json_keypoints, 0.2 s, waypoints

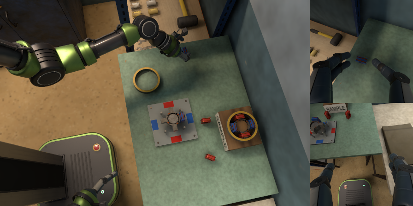R 340 -154 129, 64 0 -77, 0 -100 0, 126, tips 0 -75 146, 12 74 147, -12 74 147. L 685 357 73, 57 27 -78, 33 -94 -8, 50, tips 0 34 145, 12 -33 147, -12 -33 146. Base. Camera 468 -118 982, 6 28 -96, 98 -20 0
{"right": {"points": [263.7, -153.3, 221.7, 340.4, -80.5, 129.2, 340.1, -226.6, 129.4], "thumb": [0.0, -74.9, 145.6], "index": [11.5, 73.7, 146.7], "middle": [-11.5, 73.7, 146.7]}, "left": {"points": [616.0, 325.2, 165.9, 696.2, 324.6, 70.0, 673.0, 390.2, 75.6], "thumb": [0.0, 33.7, 145.4], "index": [11.5, -33.4, 146.5], "middle": [-11.5, -33.0, 146.2]}, "base": [0.0, 0.0, 0.000]}

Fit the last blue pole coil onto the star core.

{"right": {"points": [263.6, -154.4, 221.6, 339.8, -81.2, 129.1, 340.6, -227.3, 129.4], "index": [11.5, 73.6, 146.8]}, "left": {"points": [616.4, 329.4, 164.3, 696.8, 328.8, 68.5, 673.5, 395.2, 74.5], "thumb": [0.0, 33.7, 145.0], "index": [11.5, -33.0, 146.5], "middle": [-11.5, -33.1, 146.1]}, "base": [-0.4, 0.1, 0.000]}
